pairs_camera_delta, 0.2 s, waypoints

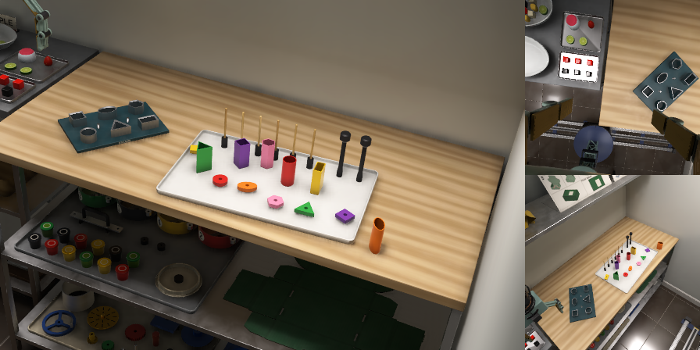R -672 -362 1988, -7 82 57, 92 28 -29, 176. Base. Camera 1987, 7 -82 -57

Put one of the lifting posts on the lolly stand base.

position x=+1 y=+0 z=+0 rotation rx=+0.1 ry=-0.1 rz=+0.1 grip=+1 | base forward=+0 left=-20 turn_left=+0.0
